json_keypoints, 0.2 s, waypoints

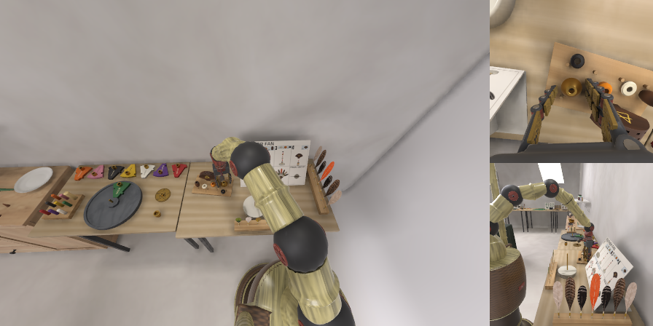R 571 437 30, -1 0 -100, -38 92 0, 62. Base. Camera 53 211 937, 61 10 -79, 17 -98 0
{"arm": {"points": [572.2, 438.1, 150.0, 587.0, 399.4, 30.1, 555.5, 475.6, 30.0]}, "base": [0.0, 0.0, 0.000]}

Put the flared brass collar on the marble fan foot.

{"arm": {"points": [571.0, 437.9, 149.2, 582.0, 411.5, 29.3, 560.4, 463.7, 29.1]}, "base": [-0.4, 0.7, 0.000]}
